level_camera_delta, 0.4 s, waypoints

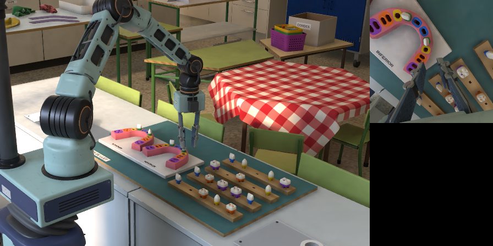R 30 771 1766, 1 100 0, 95 -1 32, 28. Base. Camera 882, 1 37 93, 100 -2 0

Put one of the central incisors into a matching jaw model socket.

R529511413499457501500 B500500500
